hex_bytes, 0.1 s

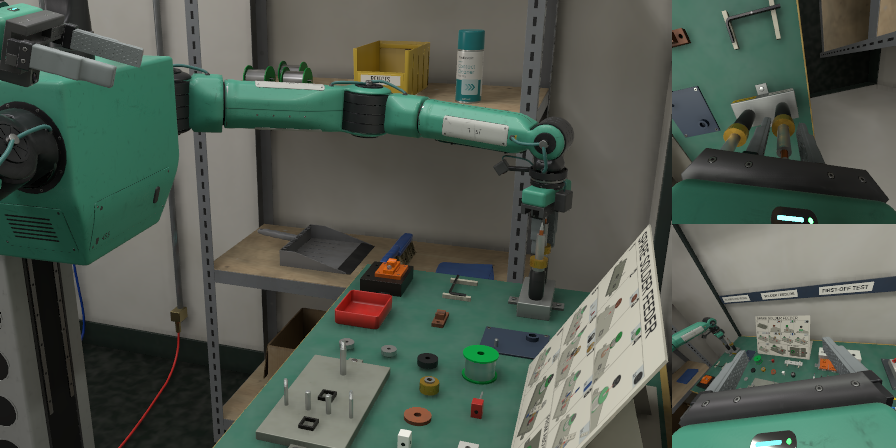R -221 92 766, 96 28 3, 2 3 -100, 110. L 397 509 1353, 2 100 2, 67 -3 75, 38. Base. Camera 622, 0 33 95, 100 0 0

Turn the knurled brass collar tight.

8008008008008008000008017F88018017F8942B6E800800800
